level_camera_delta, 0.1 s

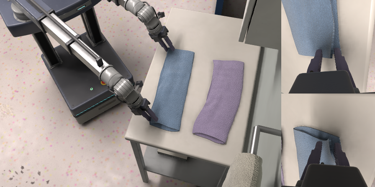R -63 1268 602, 41 90 -13, -86 43 28, 24. L 28 1267 977, 42 90 -13, -86 44 27, 24. Camera 2105, -8 86 50, 100 9 0

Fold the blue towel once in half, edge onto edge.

R486498506500500498499 L485498505499500498500
